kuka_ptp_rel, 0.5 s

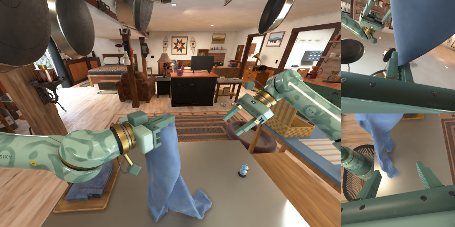R joints 74 51 -49 80 150 -117 -29, 496 -263 1366, 2 65 -76, 98 13 13, 74. L joints 96 43 -92 138 17 -51 -72, 413 -16 1451, 64 -77 -4, 77 64 -6, 4. Torso joints 562. Base. Head -3 29. Camera 108 -5 1633, 88 -5 -48, -5 -100 0

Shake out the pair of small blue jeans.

R: PTP_REL {A1 7.38, A2 -9.97, A3 -7.32, A4 -8.68, A5 3.01, A6 -14.19, A7 -3.13}
L: PTP_REL {A1 -2.45, A2 0.45, A3 -0.72, A4 -0.87, A5 -5.18, A6 6.76, A7 -2.05}
L: GRIP(0.3)
